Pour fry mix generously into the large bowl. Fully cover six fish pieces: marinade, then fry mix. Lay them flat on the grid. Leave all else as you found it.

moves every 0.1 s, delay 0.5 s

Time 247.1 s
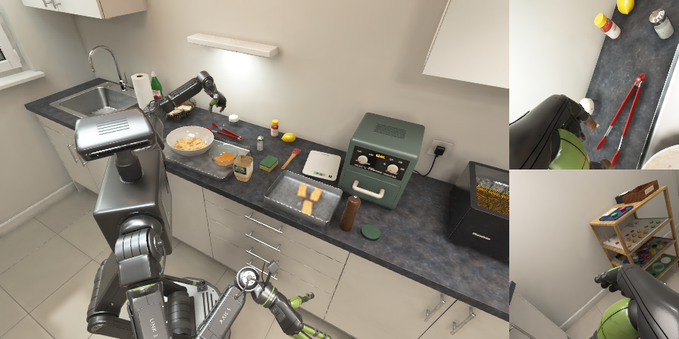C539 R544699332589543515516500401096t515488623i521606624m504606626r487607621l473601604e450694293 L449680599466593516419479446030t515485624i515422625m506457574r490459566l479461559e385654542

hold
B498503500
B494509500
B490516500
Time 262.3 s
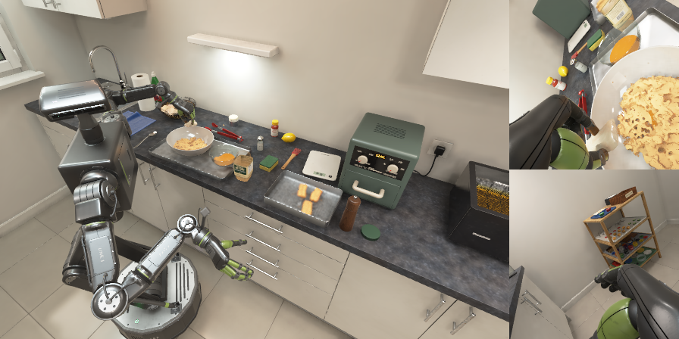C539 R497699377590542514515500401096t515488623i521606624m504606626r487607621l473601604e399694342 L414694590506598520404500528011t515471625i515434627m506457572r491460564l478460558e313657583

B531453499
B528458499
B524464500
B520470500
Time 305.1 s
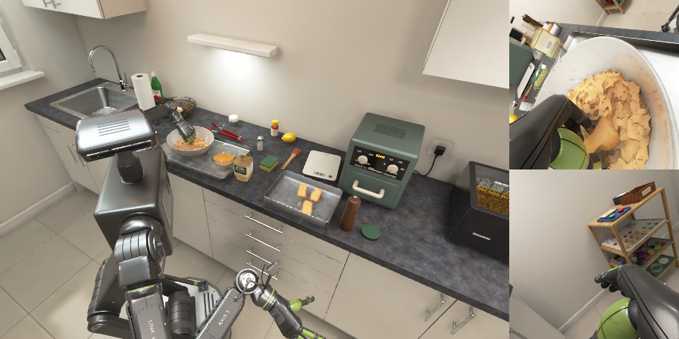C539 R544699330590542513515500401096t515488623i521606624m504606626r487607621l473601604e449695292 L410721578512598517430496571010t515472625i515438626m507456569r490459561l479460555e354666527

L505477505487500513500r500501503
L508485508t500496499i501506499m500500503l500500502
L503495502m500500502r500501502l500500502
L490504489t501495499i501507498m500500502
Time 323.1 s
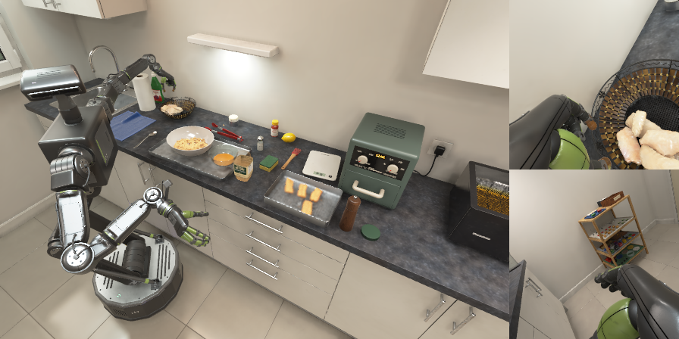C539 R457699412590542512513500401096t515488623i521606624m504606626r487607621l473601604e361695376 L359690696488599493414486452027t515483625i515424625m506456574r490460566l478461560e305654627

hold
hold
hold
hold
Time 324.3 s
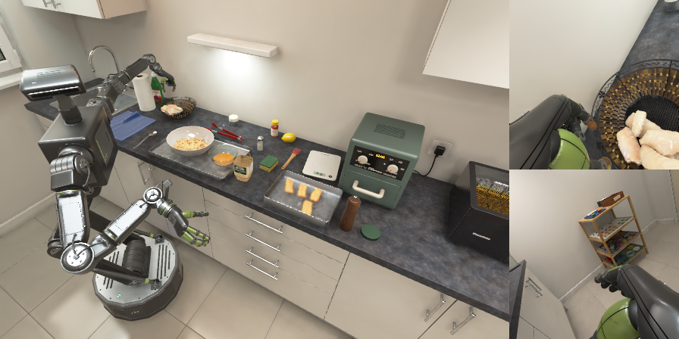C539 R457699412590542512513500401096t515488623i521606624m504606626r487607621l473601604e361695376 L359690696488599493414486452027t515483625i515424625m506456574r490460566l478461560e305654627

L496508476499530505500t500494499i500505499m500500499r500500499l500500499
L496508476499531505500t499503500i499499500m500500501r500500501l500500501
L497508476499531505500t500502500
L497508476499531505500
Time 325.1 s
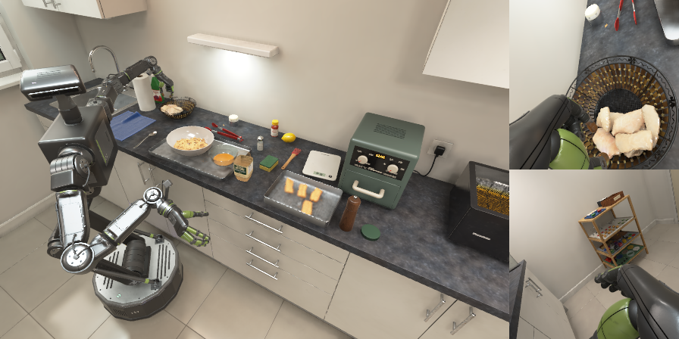C539 R457699412590542512513500401096t515488623i521606624m504606626r487607621l473601604e361695376 L357695684477597502403477504020t515477624i515428625m506457573r490460565l479461559e304654627

L499500495499504501500
L499499499
hold
hold
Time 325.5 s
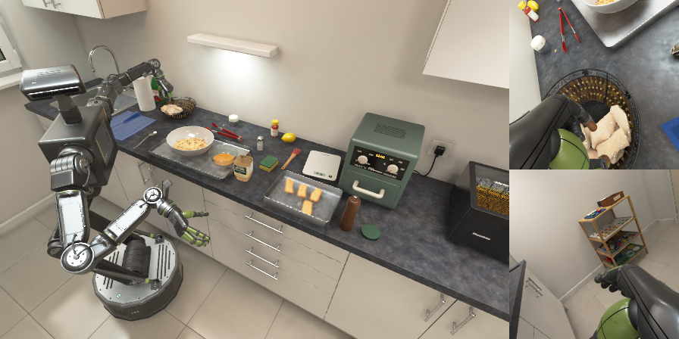C539 R457699412590542512513500401096t515488623i521606624m504606626r487607621l473601604e361695376 L355699675472595511416470545023t515479624i515427625m506457574r490460566l479461560e304654627

hold
hold
L497507500502496491500
L493516500503492484500e462501492
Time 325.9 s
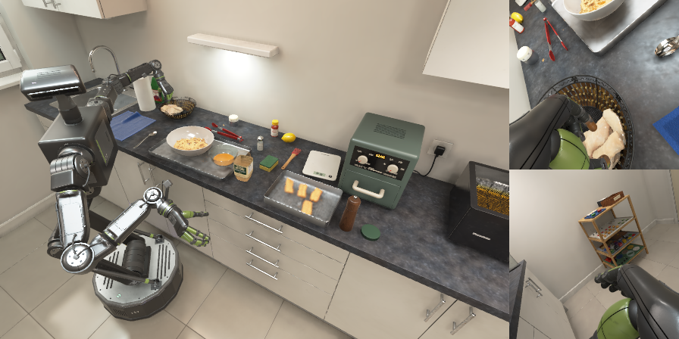C539 R457699412590542512513500401096t515488623i521606624m504606626r487607621l473601604e361695376 L355700673472595512420470552023t515479624i515427625m506457574r490460566l479461560e304654627

L490519500503492484500e463502490
L492519500502494486500e472502491
L496517500501496492500e484502495
L500514499500499497500
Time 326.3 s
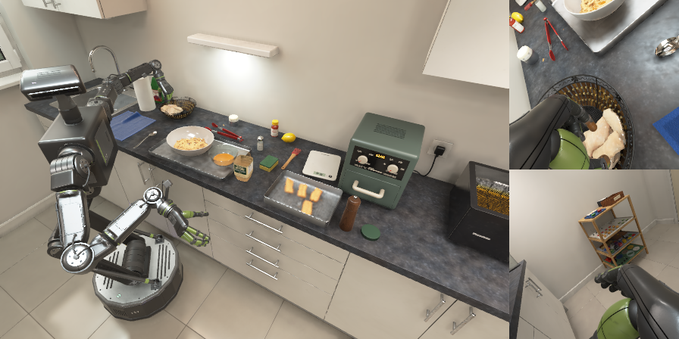C539 R457699412590543512513500401096t515488623i521606624m504606626r487607621l473601604e361695376 L355700673474596512419471551023t515480624i515427625m506457574r490460566l479461560e304654627

L503510498499500496500
L503508498498500494500
L501504498498500496500t501502501
Lt501503501
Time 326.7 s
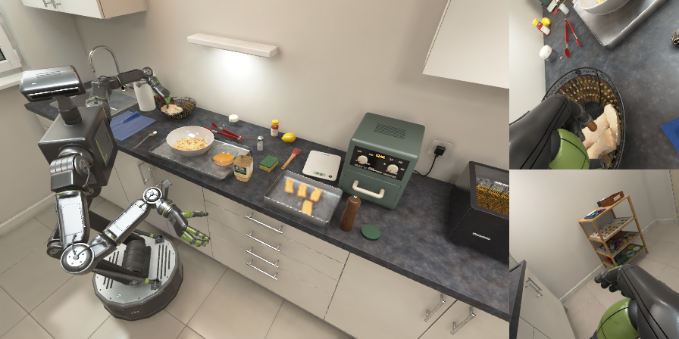C539 R456699412590542512513500401096t515488623i521606624m504606626r487607621l473601604e361695376 L352710674493599514410488542023t515480624i515427625m506457574r490460566l479461560e290655623

hold
Lt502504501
Lt502505501
hold
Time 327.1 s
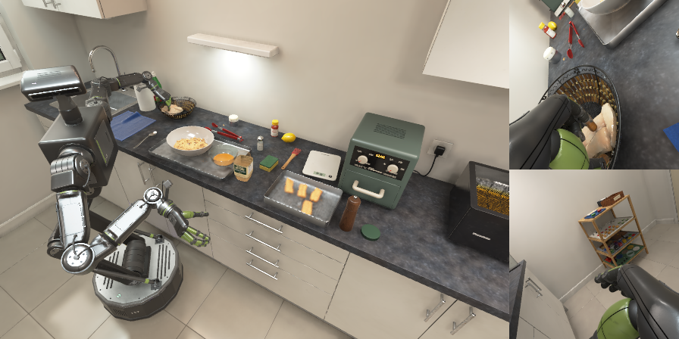C539 R457699412590543512513500401096t515488623i521606624m504606626r487607621l473601604e361695376 L354714673500599512409495542021t514478624i515427625m506457574r490460566l479461560e288656623

hold
Lt503505500
hold
Lt503505500
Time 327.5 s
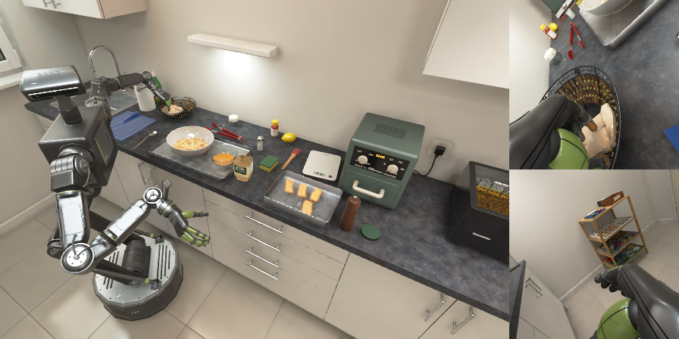C539 R457699412590542512513500401096t515488623i521606624m504606626r487607621l473601604e361695376 L354714673500599512409495542022t514478624i515427625m506457574r490460566l479461560e289656623

Lt503505501
hold
hold
hold
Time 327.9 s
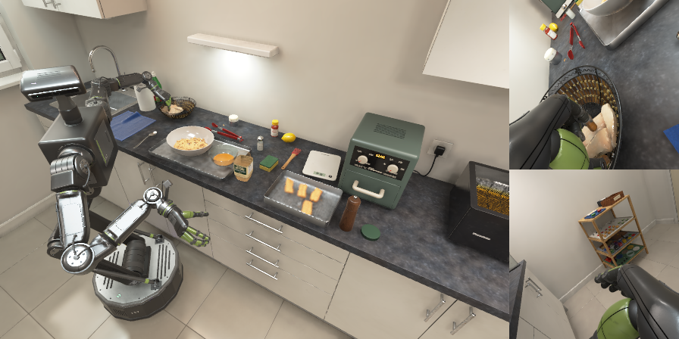C539 R457699412590542512513500401096t515488623i521606624m504606626r487607621l473601604e361695376 L354714673500599512409495542023t514479624i515427625m506457574r490460566l479461560e289656623

hold
hold
hold
hold
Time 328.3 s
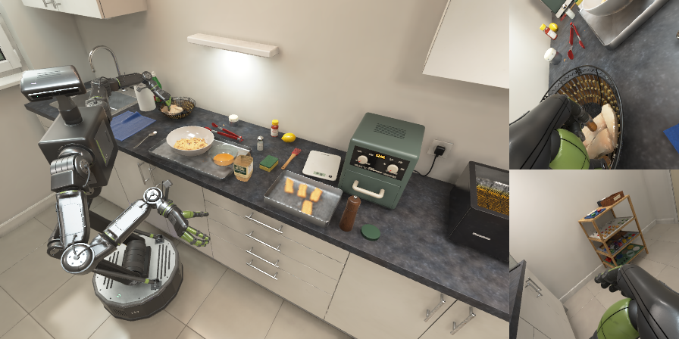C539 R457699412590542512513500401096t515488623i521606624m504606626r487607621l473601604e361695376 L354714673500599512409495542024t515481624i515427625m506457574r490460566l479461560e289656623

hold
hold
hold
hold
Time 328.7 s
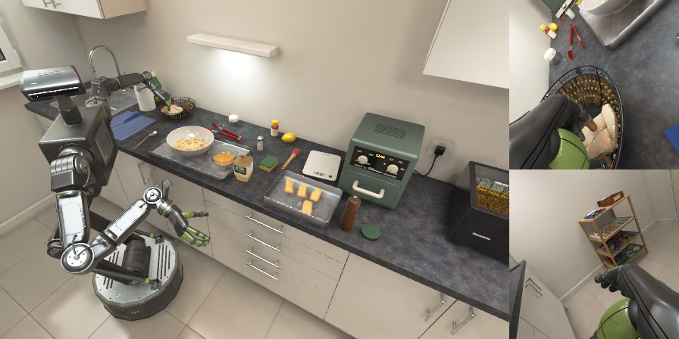C539 R457699412590542512513500401096t515488623i521606624m504606626r487607621l473601604e361695376 L354714673500599512409495542024t515481625i515427625m506457574r490460566l479461560e289656623

Lt502503500
hold
hold
hold
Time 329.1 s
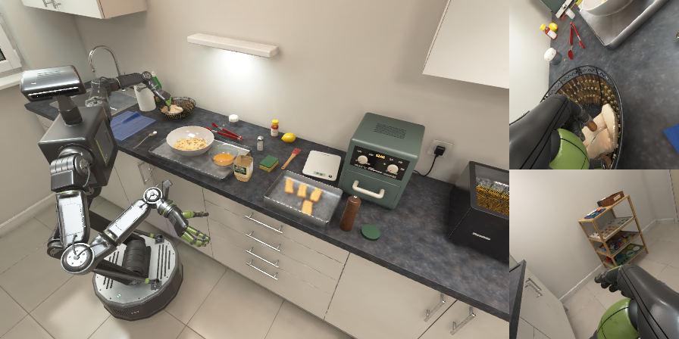C539 R457699412590542512513500401096t515488623i521606624m504606626r487607621l473601604e361695376 L354714673500599512409495542024t515481625i515427625m506457574r490460566l479461560e289656623

hold
hold
hold
hold
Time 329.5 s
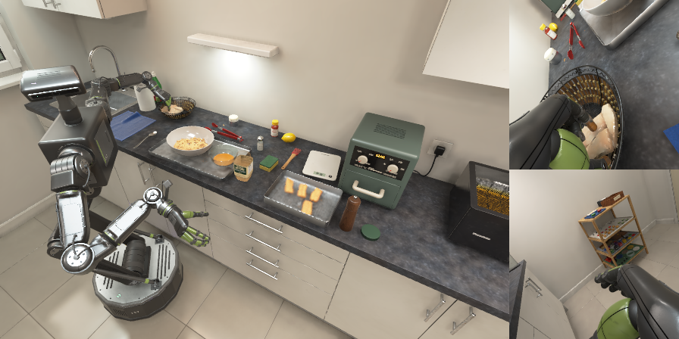C539 R457699412590542512513500401096t515488623i521606624m504606626r487607621l473601604e361695376 L354714673500599512409495542024t515481624i515427625m506457574r490460566l479461560e289656623

hold
hold
hold
Lt502502501
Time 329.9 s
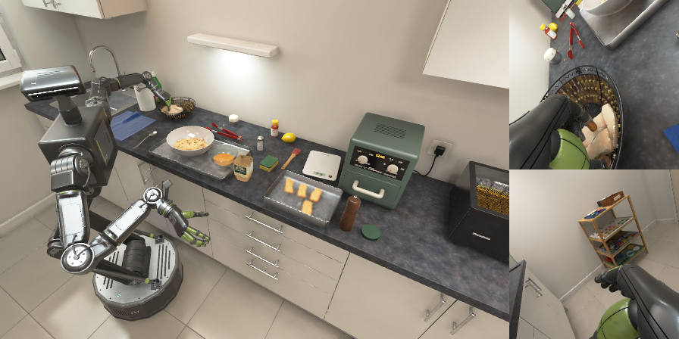C539 R457699412590542512513500401096t515488623i521606624m504606626r487607621l473601604e361695376 L354714673500599512409495542024t515481624i515427625m506457574r490460566l479461560e289656623

hold
hold
hold
hold
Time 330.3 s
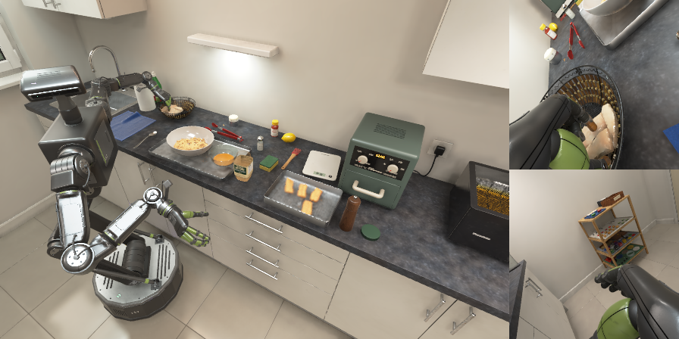C539 R457699412590542512513500401096t515488623i521606624m504606626r487607621l473601604e361695376 L354714673500599512409495542024t515481624i515427625m506457574r490460566l479461560e289656623

hold
hold
Lt501502500
hold
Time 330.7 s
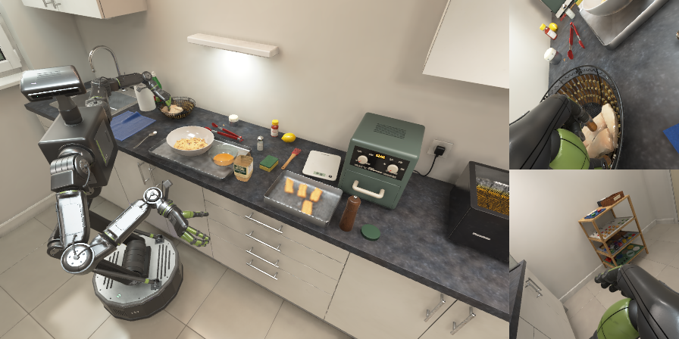C539 R457699412590542512513500401096t515488623i521606624m504606626r487607621l473601604e361695376 L354714673500599512409495542024t515480625i515427625m506457574r490460566l479461560e289656623

hold
hold
L501502498504502507500t500488500i500511500
L502504497507504513500
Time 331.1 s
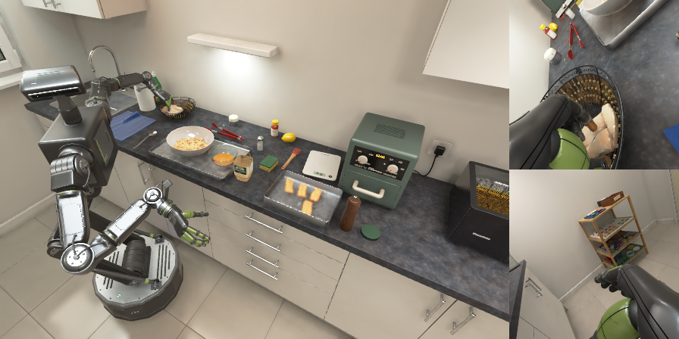C539 R457699412590542512513500401096t515488623i521606624m504606626r487607621l473601604e361695376 L354714673500599512409495542024t515480625i515427625m506457574r490460566l479461560e289656623

L502503497505503511500t500492500i501509500
L502500498503502506500t500494499i501505499r500500499l500500499
L501499499501501503500t501489497i502510497m500500497r500500497l500500497
Lt501486496i502513496l501500497
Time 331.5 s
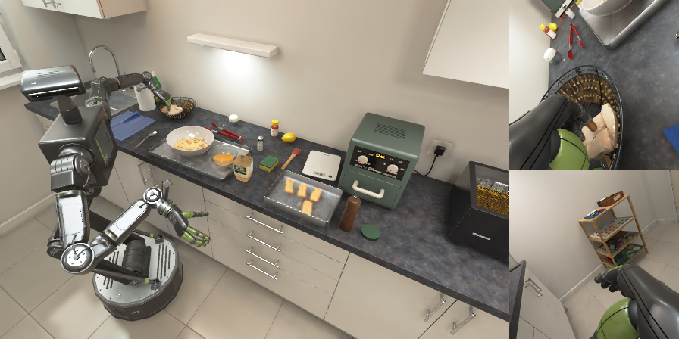C539 R457699412590542512513500401096t515488623i521606624m504606626r487607621l473601604e361695376 L354714673500599512409495542023t515480625i515427625m506457574r490460566l479461560e289656623

Lm500500497r500500497
Lm500500497r500500497l501499498
Lm500500497r500500497l500500498
L500498499m500500497r500500497l500500498
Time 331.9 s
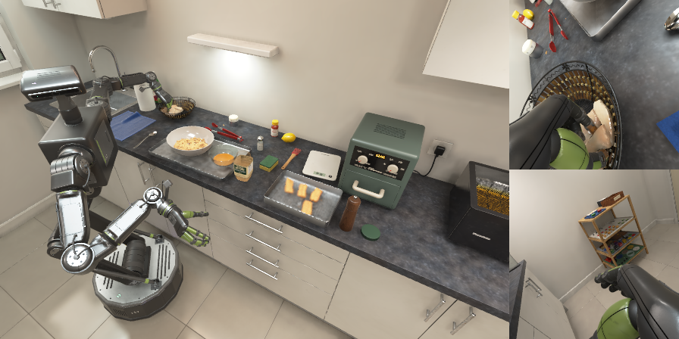C539 R457699412590542512513500401096t515488623i521606624m504606626r487607621l473601604e361695376 L354716673485597520413478545011t515471625i515435625m506457574r490460566l479461559e291655624

L500493499m500500497r500500497l500500498
L500487499m500500497l500499498
L499482498500500498500m500500497r500499498l500499498
L499476498500500495500m500500497l500499498
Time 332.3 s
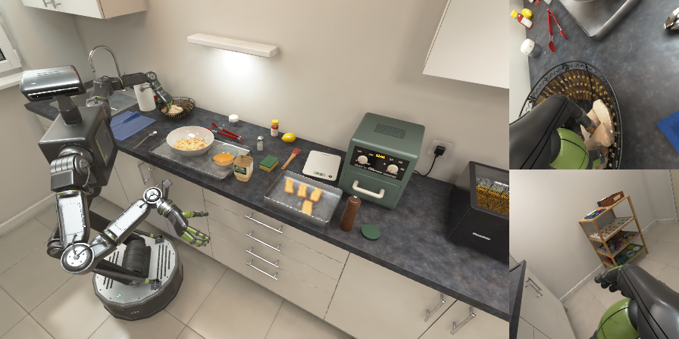C539 R457699412590542512513500401096t515488623i521606624m504606626r487607621l473601604e361695376 L354716673485597519414477545004t516467623i516439624m507456570r490460562l479460556e292655624

L498470499500501490500m500499498r499499498
L497465499500501486500m500499498
L496467499500501486500r499499499l500499499
L498474499499500488500r500498499
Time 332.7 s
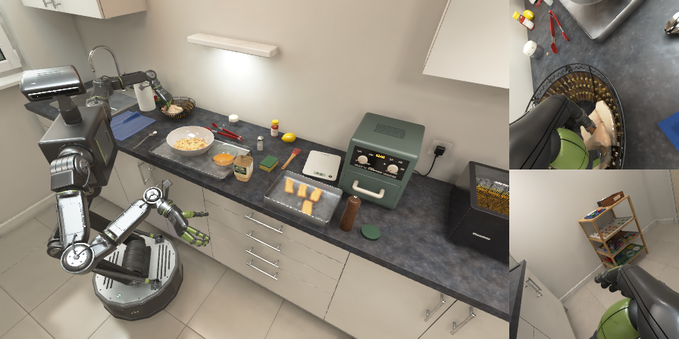C539 R457699412590542512513500401096t515488623i521606624m504606626r487607621l473601604e361695376 L354712673485597519414478545003t515466623i516439624m507456566r491460559l479460553e291655624

L500485499499500494500
L500494500500500498500
Lt501492498
L500500499
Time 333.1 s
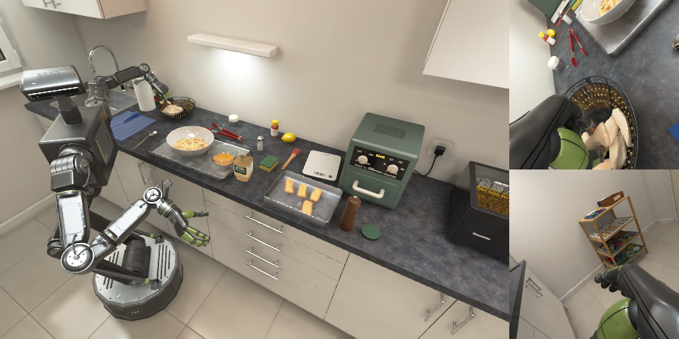C539 R457699412590542512513500401096t515488623i521606624m504606626r487607621l473601604e361695376 L354699673502598519411492546003t515466623i516440624m507455563r490459557l478459552e286655622

Li501508498
Li501509498
Lt501492498
Lt501491497
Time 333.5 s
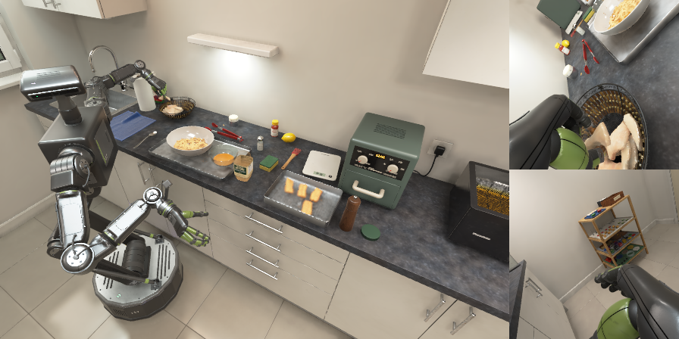C539 R456699412590542512513500401096t515488623i521606624m504606626r487607621l473601604e361695376 L354694673510598519411500546003t515466623i516440624m507455563r490458556l478458551e284655621

L501497497i501510497
L505491489500499500500i501509497
L511485479500498500500t500492498
L519486464500497500500
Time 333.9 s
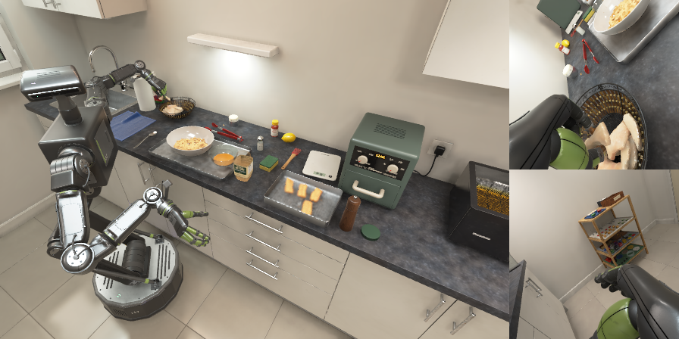C539 R456699412590542512513500401096t515488623i521606624m504606626r487607621l473601604e361695376 L354694673510598519411500546003t516465623i516440625m507455563r490457556l478458551e283655621

L525490451500495500500e485501493
L528495445500495500500e487502493
L529499444499495500500t501493498i501507498
L528501444499494500500
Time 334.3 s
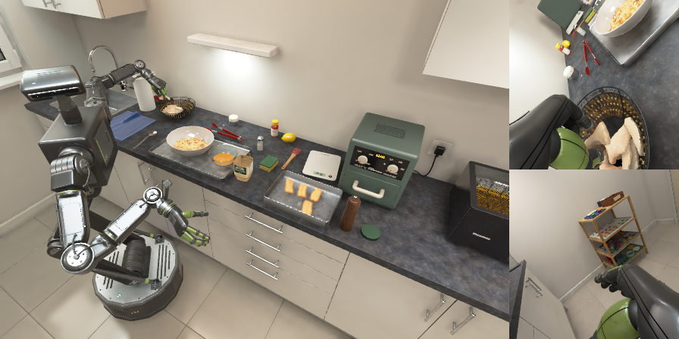C539 R456699412590542512513500401096t515488623i521606624m504606626r487607621l473601604e361695376 L355692670510598519411500545001t516464623i516440625m507455563r490457556l478458551e283655620

L527500446499495500500t501494498i501506498
L523500456499496500500t501495499
L517500468499497500500i501506499m500500501
L508500483
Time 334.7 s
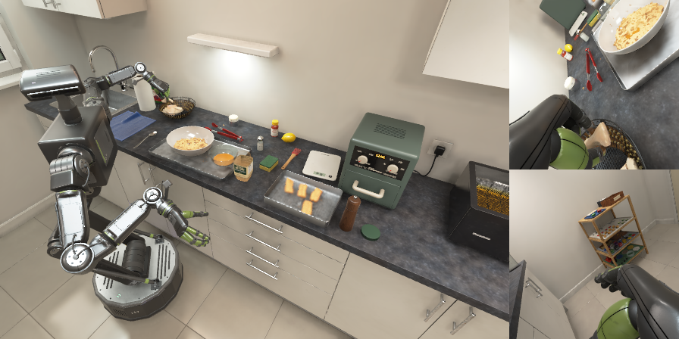C539 R456699412590542512513500401096t515488623i521606624m504606626r487607621l473601604e361695376 L364689652508598520408500540002t515465623i516441625m507455563r490457556l478458551e277655617

L502499495t501493498
L500499500500500499500t501494499r500500501l500500501
Lt500496499i500505498m500500502l501501501
Lt500497500i500504499m500500503r500501503l501501502
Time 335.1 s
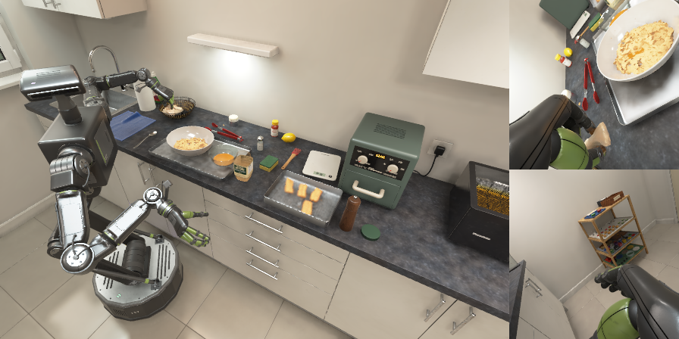C539 R457699412590542512513500401096t515488623i521606624m504606626r487607621l473601604e361695376 L377690628506598520405499532003t515466624i516440625m507455563r490457556l478458551e278653618

Li500503499m500501504r500501503l501501503
Lt500497499m500501504r500501504l500501503
L500499500i500503499m500501504l500501503
Lt500497499r500501503
